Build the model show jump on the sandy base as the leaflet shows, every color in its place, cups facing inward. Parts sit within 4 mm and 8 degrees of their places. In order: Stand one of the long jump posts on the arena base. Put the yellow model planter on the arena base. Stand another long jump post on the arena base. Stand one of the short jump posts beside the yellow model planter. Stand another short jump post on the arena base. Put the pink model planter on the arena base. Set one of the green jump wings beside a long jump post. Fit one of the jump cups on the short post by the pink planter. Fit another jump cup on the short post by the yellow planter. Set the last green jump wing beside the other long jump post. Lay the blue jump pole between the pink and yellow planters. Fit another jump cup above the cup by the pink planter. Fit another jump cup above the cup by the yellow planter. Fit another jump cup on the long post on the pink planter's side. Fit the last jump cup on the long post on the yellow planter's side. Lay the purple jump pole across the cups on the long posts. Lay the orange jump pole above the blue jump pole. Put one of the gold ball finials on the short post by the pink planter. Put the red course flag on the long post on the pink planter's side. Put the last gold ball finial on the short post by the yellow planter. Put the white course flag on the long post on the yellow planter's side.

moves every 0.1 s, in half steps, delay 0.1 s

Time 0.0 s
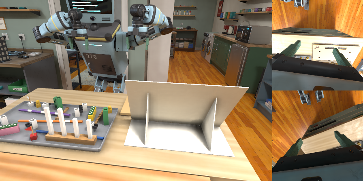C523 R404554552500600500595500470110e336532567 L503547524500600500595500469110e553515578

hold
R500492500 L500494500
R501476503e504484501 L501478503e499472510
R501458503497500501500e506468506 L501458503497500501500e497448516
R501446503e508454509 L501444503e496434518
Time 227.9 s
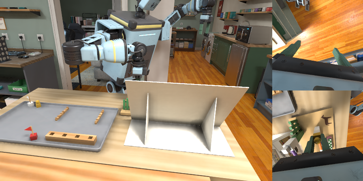C523 R504594472500600500512500599022e430540451 L631530601500600501568500573110e598489669

hold
R500500500
hold
hold
hold
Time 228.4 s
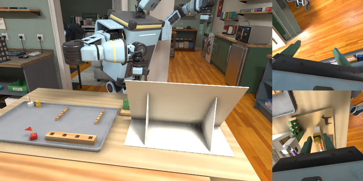C523 R504594472500600500512500599039e430540451 L631530601500600501568500573110e598489669

R500482500
R500462500
R496444499
R489434494
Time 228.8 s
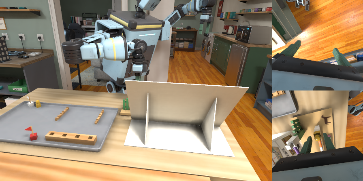C523 R504589472500600500512500599039e430539451 L631530601500600501568500573110e598489669

R465434478500498500500
R439446461502494501497
R414468443502492501500
R398492432500490500500
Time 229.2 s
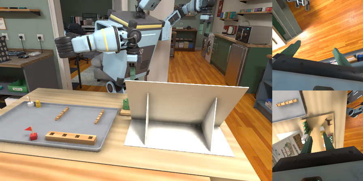C523 R495576466500600501509499600036e422534454 L631530601500600501568500573110e598489669

R392512427500486500500
R392524427499484502500
R393528428499484502500e432484570
R393526428497484501500e442490567
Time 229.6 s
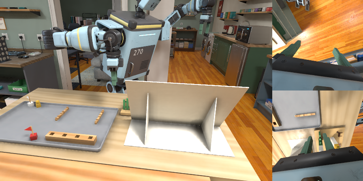C523 R472579450500600501499499600036e400528470 L631530601500600500568500573110e598489670

R393526428498484499500e458490555
R391528429499482502500e468488546
R393528430499482502500e478490535
R395528431499482502500e486496523
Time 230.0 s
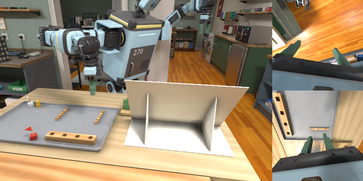C523 R452584437500600501488499599036e390526482 L631530601500600500568500573110e598489670

R395526429500482500500e491500514
R393526428500484500500
R395528429500484500500
R396528427497484501500
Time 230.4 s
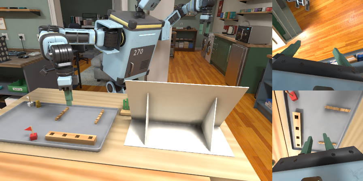C523 R426591419500600502475498597036e388525485 L631530601500600500568500573110e598489670

R398528427497486501500
R399532430499488502500
R413538439500490500500
R431542449500492500500
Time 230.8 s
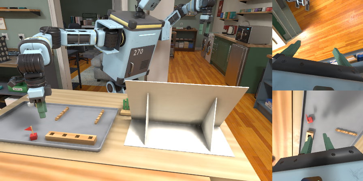C523 R404597404500600502465499594036e392527479 L631530601500600500568500573110e598489670

R462544470
R488542485
R502530494497500501500
R503516499
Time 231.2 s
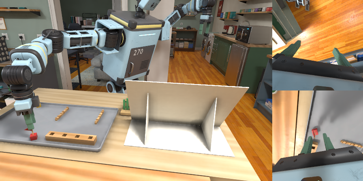C523 R396606399500600502463498593036e397530472 L631530601500600501568500573110e598489670

hold
hold
hold
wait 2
R505506491
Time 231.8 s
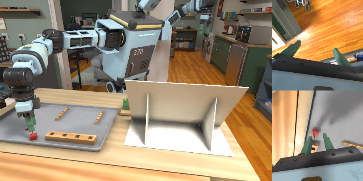C523 R397607399500600501463499593036e398530472 L631530601500600501568500573110e598489669

R508516484500502500500
R506534487
R501546496
R500542500
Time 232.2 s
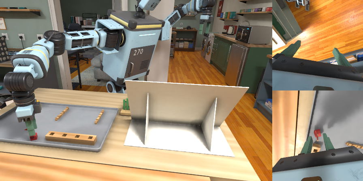C523 R398612396500600501464499593036e400532469 L631530601500600501568500573110e598489670

R498530499
R500518500
R500508500
hold
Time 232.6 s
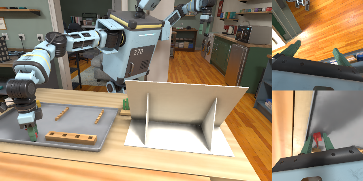C523 R398618396500600501464499593036e403534467 L631530601500600501568500573110e598489670

hold
R500500500500500500464
hold
hold
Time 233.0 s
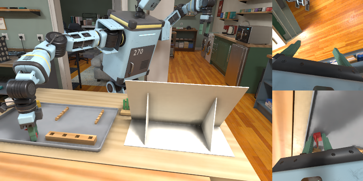C523 R398618396500600501464499593023e403534467 L631530601500600501568500573110e598489670

hold
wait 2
R500482500
R503464503
R516448510
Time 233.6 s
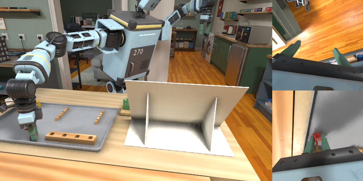C523 R398617396500600501464499593022e402533467 L631530601500600501568500573110e598489669

R536444519500502500500e468488531
R565444533500506500500
R593448544501510498500
R605452550502512501500
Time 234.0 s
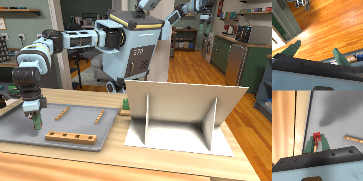C523 R406605400500600500466500594022e396530474 L631530601500600500568500573110e598489670

R611456552502514501500
R612460555503516499500
R610460554501516498500
R610458554501516498500
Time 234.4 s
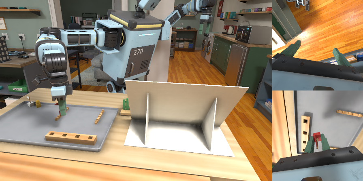C523 R429595412499600500475500597022e392527478 L631530601500600501568500573110e598489669

R612458555503518499500e515510480
R613460553503518499500
R613460553503518499500
R612460555503518499500
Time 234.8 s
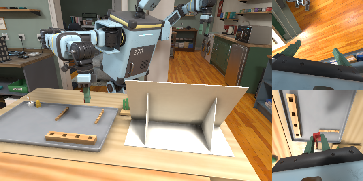C523 R452586424500600500488500599022e395528475 L631530601500600501568500573110e598489669

R612460555503516499500
R615460554500516500500
R613464553500516500500
R614468556503514499500
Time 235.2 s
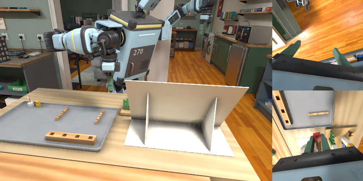C523 R476577435499600500500500600022e405530465 L631530601500600501568500573110e598489669

R612472555503512499500
R600484549500510500500e588504452
R581496540500508500500
R549514525
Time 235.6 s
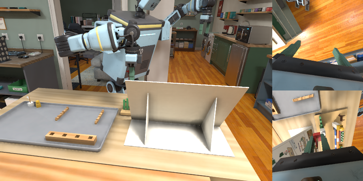C523 R499572447499600500510500600022e424532453 L631530601500600501568500573110e598489669

R522530510501502498500
R506528502
R500514500
hold
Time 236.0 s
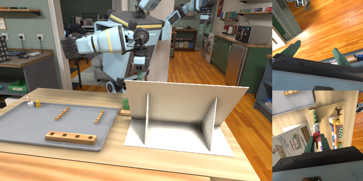C523 R506576450500600501512499599022e430534451 L631530601500600501568500573110e598489669

hold
hold
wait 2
R493500502
R487502502500502500500
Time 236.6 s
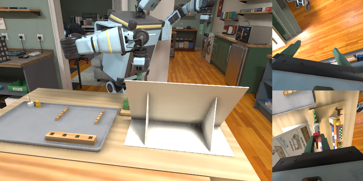C523 R506576450500600501512499599022e430534451 L631530601500600501568500573110e598489669

R484506503
R484512503
R489514502
R494516500
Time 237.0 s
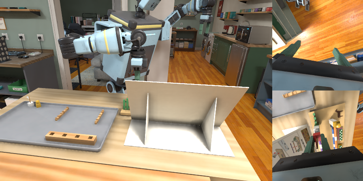C523 R503578451500600501513499599022e426534452 L631530601500600501568500573110e598489669

R498518499
R500520500
R500518500
R500516500
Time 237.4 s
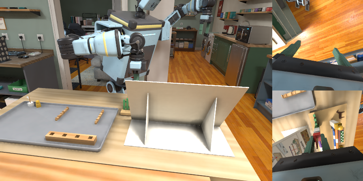C523 R502581451500600501513499599022e425535452 L631530601500600501568500573110e598489669

R500510500
R500504500
hold
hold
R500500500499500502517
